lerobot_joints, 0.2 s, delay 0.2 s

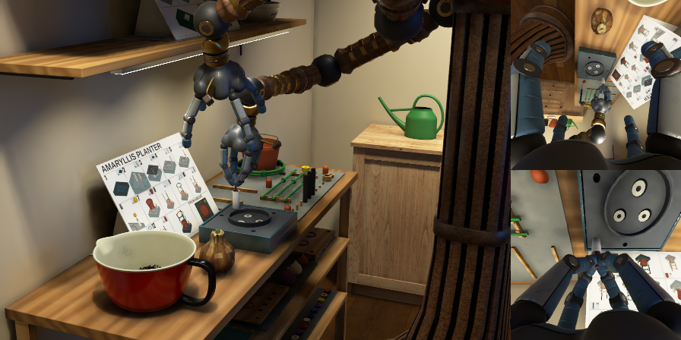R joints -3 60 -86 86 51 -89 35, 569 243 142, 16 3 -99, 60 79 12, 0, tips 0 -7 179, 9 1 179, 0 12 180, -9 1 179. L joints 107 119 -111 119 136 -54 -129, 405 560 399, 13 -37 -92, 46 85 -28, 195, tips 0 110 179, 110 0 179, 0 -110 179, -110 0 179. Torso joints 495. Base. Camera -483 1939 775, 48 -83 -29, -86 -50 0
{"right_j1.pos": -2.5, "right_j2.pos": 60.3, "right_j3.pos": -86.3, "right_j4.pos": 86.4, "right_j5.pos": 51.1, "right_j6.pos": -88.9, "right_j7.pos": 35.1, "right_grip.pos": 0, "right_thumb_x.pos": 0.0, "right_thumb_y.pos": -7.2, "right_thumb_z.pos": 178.8, "right_index_x.pos": 9.5, "right_index_y.pos": 0.9, "right_index_z.pos": 178.6, "right_middle_x.pos": 0.5, "right_middle_y.pos": 11.7, "right_middle_z.pos": 179.5, "right_ring_x.pos": -9.4, "right_ring_y.pos": 0.8, "right_ring_z.pos": 178.6, "left_j1.pos": 107.2, "left_j2.pos": 119.5, "left_j3.pos": -110.5, "left_j4.pos": 119.4, "left_j5.pos": 135.8, "left_j6.pos": -53.9, "left_j7.pos": -129.4, "left_grip.pos": 100, "left_thumb_x.pos": 0.0, "left_thumb_y.pos": 109.6, "left_thumb_z.pos": 178.8, "left_index_x.pos": 109.9, "left_index_y.pos": -0.1, "left_index_z.pos": 179.3, "left_middle_x.pos": 0.0, "left_middle_y.pos": -109.5, "left_middle_z.pos": 179.0, "left_ring_x.pos": -109.9, "left_ring_y.pos": -0.1, "left_ring_z.pos": 179.1, "t1.pos": 495.1, "forward.pos": 0.0, "left.pos": 0.0, "turn_left.pos": 0.0}

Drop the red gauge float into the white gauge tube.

{"right_j1.pos": -2.6, "right_j2.pos": 59.6, "right_j3.pos": -86.8, "right_j4.pos": 85.6, "right_j5.pos": 50.3, "right_j6.pos": -87.7, "right_j7.pos": 34.9, "right_grip.pos": 0, "right_thumb_x.pos": 0.0, "right_thumb_y.pos": 12.3, "right_thumb_z.pos": 166.1, "right_index_x.pos": -14.5, "right_index_y.pos": 2.9, "right_index_z.pos": 161.7, "right_middle_x.pos": -2.5, "right_middle_y.pos": -22.2, "right_middle_z.pos": 154.6, "right_ring_x.pos": 18.6, "right_ring_y.pos": 3.5, "right_ring_z.pos": 158.5, "left_j1.pos": 107.2, "left_j2.pos": 119.4, "left_j3.pos": -110.5, "left_j4.pos": 119.3, "left_j5.pos": 135.8, "left_j6.pos": -53.9, "left_j7.pos": -129.4, "left_grip.pos": 100, "left_thumb_x.pos": 0.0, "left_thumb_y.pos": 108.9, "left_thumb_z.pos": 179.3, "left_index_x.pos": 109.8, "left_index_y.pos": -0.1, "left_index_z.pos": 179.4, "left_middle_x.pos": 0.0, "left_middle_y.pos": -109.5, "left_middle_z.pos": 179.1, "left_ring_x.pos": -109.8, "left_ring_y.pos": -0.1, "left_ring_z.pos": 179.1, "t1.pos": 494.7, "forward.pos": 0.0, "left.pos": 0.0, "turn_left.pos": 0.0}
